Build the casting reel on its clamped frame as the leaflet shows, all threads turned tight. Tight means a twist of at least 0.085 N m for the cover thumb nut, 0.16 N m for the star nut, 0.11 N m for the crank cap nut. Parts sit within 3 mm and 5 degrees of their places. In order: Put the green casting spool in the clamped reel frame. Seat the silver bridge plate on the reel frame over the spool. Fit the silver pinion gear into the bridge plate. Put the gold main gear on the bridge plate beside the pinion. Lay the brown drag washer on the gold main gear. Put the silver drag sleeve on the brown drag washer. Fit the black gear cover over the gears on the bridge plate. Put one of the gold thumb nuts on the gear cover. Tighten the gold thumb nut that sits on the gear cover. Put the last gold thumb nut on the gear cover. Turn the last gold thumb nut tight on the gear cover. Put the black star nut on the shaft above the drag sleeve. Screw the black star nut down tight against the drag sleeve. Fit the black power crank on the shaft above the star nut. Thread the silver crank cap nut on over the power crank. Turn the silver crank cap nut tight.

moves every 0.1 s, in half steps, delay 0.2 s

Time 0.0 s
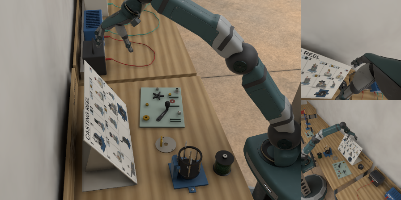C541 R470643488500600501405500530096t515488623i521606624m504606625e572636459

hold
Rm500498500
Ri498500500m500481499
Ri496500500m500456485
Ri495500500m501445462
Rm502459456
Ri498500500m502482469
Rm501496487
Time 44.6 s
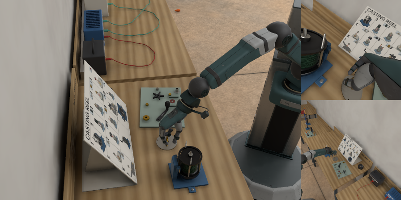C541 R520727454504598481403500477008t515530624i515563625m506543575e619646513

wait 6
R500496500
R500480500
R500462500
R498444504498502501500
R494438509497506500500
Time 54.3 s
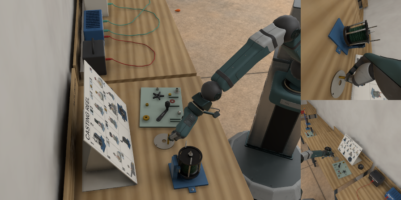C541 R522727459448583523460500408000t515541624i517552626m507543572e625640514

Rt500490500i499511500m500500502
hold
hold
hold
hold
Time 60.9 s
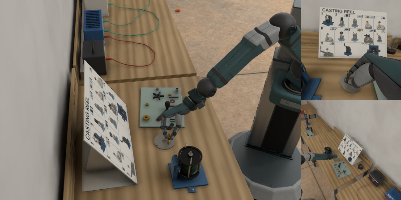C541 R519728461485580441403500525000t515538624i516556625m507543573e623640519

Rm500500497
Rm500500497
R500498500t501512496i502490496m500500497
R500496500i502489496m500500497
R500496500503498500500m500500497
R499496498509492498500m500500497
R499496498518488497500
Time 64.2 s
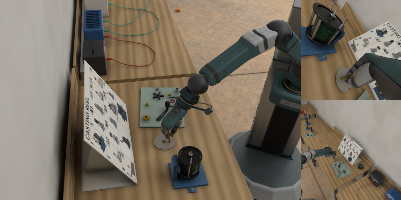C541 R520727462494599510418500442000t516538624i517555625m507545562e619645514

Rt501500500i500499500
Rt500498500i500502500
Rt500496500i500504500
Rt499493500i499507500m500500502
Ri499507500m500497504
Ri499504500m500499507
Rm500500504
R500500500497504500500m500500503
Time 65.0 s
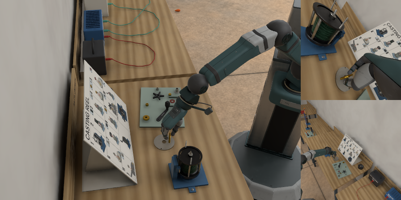C541 R520727462494599510418501442007t515530624i516563626m507543565e619645514

R500500500493510498500m499501504
R500500500488518494500
R500500503484526492500m500501503
R498500504481530491500m500500502
R498500504480530490500m500500502
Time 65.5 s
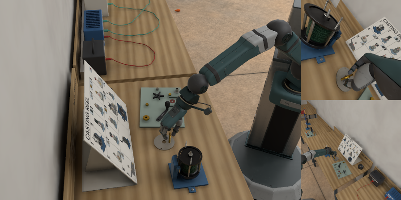C541 R520728462498600503413500451009t515530624i516564626m506544572e619645515

R500500503480530493500
R501500504480528493500m500500501
R501500504482524496500
R500502503486518498500
R500500503490512497500
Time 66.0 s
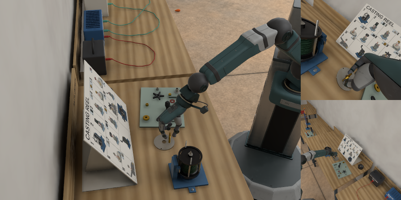C541 R520727462503599485403500476009t515530624i516564626m506544574e620644516

hold
hold
hold
Rt500504500i500495500
hold
Rt500504500i500494500
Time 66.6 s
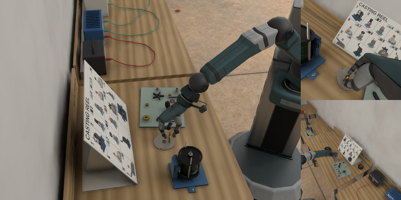C541 R520728463503598479401500484009t515530624i516564626m506544574e620643517

Rt500504500i501494500
Rt500504500i501494500
Rt500504500i501494499
Rt499500500i500498499
Rt500503499i501495498m500500499
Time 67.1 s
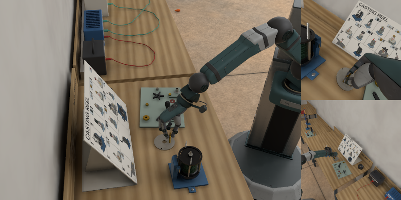C541 R520728463503598479401500484000t515535624i516556626m506544574e620643517

Rt500508497i501491497m500500497
Rt501510497
Ri502491497m500500497
Rm500500497
Rm500500497
Ri501491497m500500497
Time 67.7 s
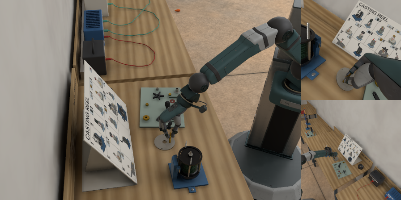C541 R520728463503598479401500484000t515536624i516554626m506544571e620643517

hold
R500490500t501510497i501490497m500500497
R500474500i501490496m500500497
R502448499t502510497m500500497
R504424495m500501497
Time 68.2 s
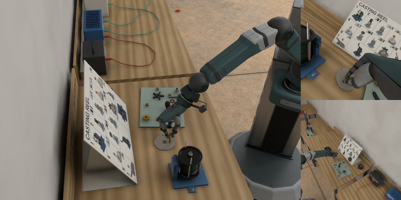C541 R520727463503598479401500484000t515536624i517554626m506544567e620643517

R508408487500498503500
R513402478500494503500
R518400467500492503500
R523406458498490504500
R530412446499488506500
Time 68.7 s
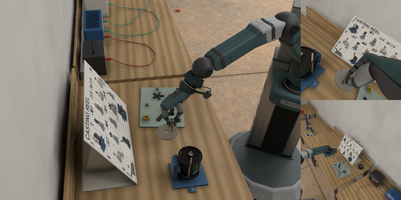C541 R522707460502598479402498482000t515536624i516554625m506545563e626638518

R537422435498486507500
R541434425498484507500
R546450418496482508500
R548472414497482510500
R547498415496482508500
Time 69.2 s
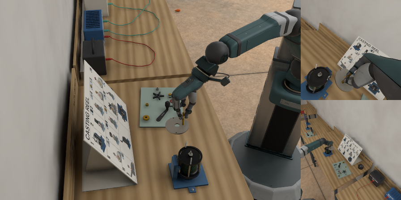C541 R530684445500597478405493470000t515536624i516554625m506545563e632635516

R536520434498486507500
R519538466
R509534488498498501500
R505518496
R502504499
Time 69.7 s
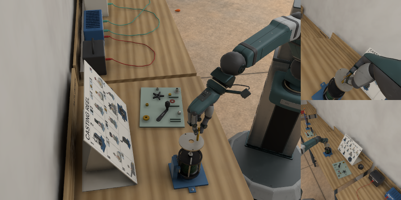C541 R539685427497597475410486458000t515536624i516554625m506545563e635636511

hold
hold
hold
R497500500499504496500
R496502501498508491500
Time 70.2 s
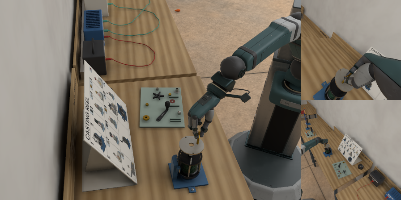C541 R540687427497597475410486458000t515536624i516554625m506545563e635636511

R496504501497508490500
R496504501498508491500
R496506501498508491500
R494508499498506494500
R497510500
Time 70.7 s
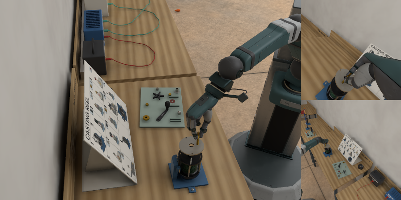C541 R539688427502596474407492463000t515536624i516554625m506545563e633637509

R500510500499502498500
R500510500
R500510500
R501514502
R500514503
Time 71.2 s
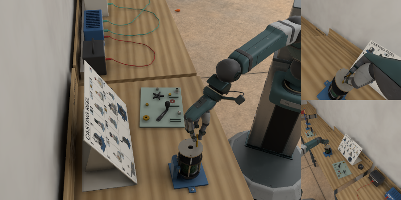C541 R539691426504596472406494467000t516536624i516554625m506545563e632638509

R497510502
hold
Rt499507498i501493498
hold
Rt499497501i500501501m500499512
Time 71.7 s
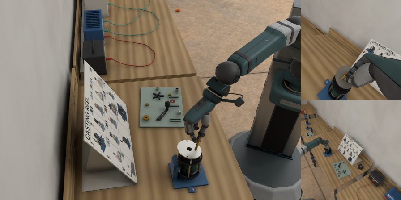C541 R538693427504596472406494467000t517539623i517550624m506545563e632638509

Rt499501500i500499500m500499511
Rt500506498i501495498m500499507
Rt501511496i502491496m500500497
Rt501509497m500500497
Rt501504499i500497499m500500499
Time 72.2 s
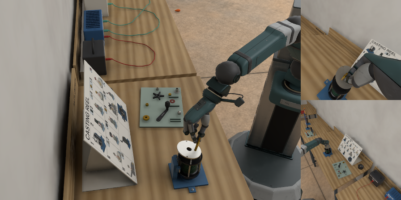C541 R538693427504596472406494467000t515539624i517550625m506544573e632638509

Rt500497500i498506500m500500503
Rt500492501i498512501m500500504
Rt500492501
Rt501493501i499508501m500500502
Rt501496500
